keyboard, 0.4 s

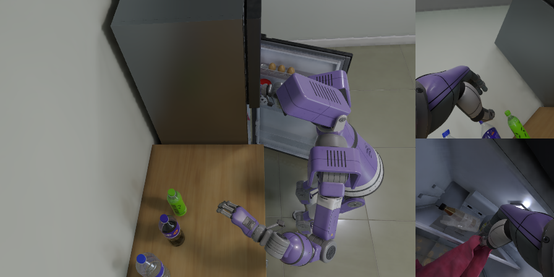R 2 1418 1231, -68 70 20, -67 -71 22, 0, tips 15 39 125, 21 51 126, 9 53 127, -13 47 122. L -72 1199 474, -66 58 49, 46 82 -35, 45, tips 15 -17 124, 21 -77 125, 4 -77 125, -12 -78 122. Camera 2410, -10 83 56, 99 12 0

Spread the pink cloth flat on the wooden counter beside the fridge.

R> d37 f5 s62 k5 q7 j6
